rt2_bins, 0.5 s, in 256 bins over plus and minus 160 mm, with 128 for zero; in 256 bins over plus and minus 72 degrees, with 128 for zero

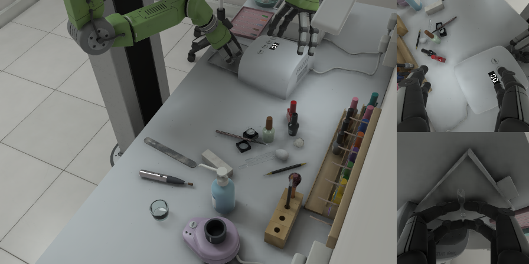R 280 72 767, 42 33 -85, -63 78 0, 5, tips 18 -11 131, 18 9 131, -18 7 130, -18 -7 130. L 470 12 915, -10 -42 -90, -79 59 -19, 126, tips 18 74 147, 18 -74 147, -18 -74 147, -18 74 147. Camera 745 -928 1619, -37 56 -74, 88 47 -8

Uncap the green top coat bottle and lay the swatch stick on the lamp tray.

0 128 128 128 128 128 128 241 128 125 129 128 131 129 128 130 129 128 126 129 128 128 128 128 128 128 0 128 128 128 128 128 128 128 128 128 128 128 128
